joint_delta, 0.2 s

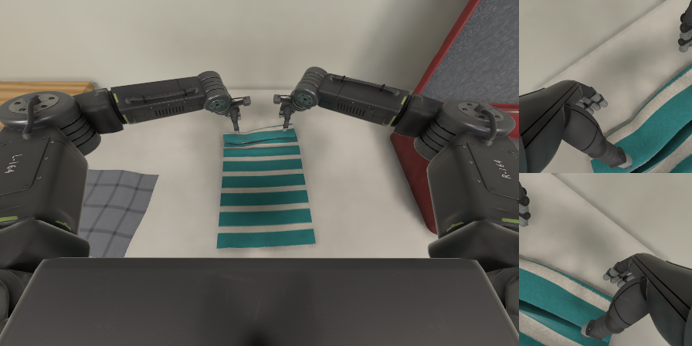R joints 79 33 -90 88 60 -60 64, 597 -83 817, -15 16 -98, 99 5 -14, 68, tips 13 0 104, 17 79 107, 4 83 105, -10 83 102, -23 84 88. L joints 83 33 -96 92 58 -61 76, 586 77 816, -13 -18 -98, -99 -5 14, 72, tips 13 4 105, 17 -78 105, 3 -83 105, -10 -82 102, -24 -83 88. Torso joints 632. Base. Head 0 60. Camera 121 0 1285, 50 0 -87, 0 -100 0

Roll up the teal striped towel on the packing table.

R495487502462511520472482t500509500i500493499m500487500r500488500l500493503 L494501498502490503508480t500489500i500509500m500512500r500513500l501510503 B500500500 E500500
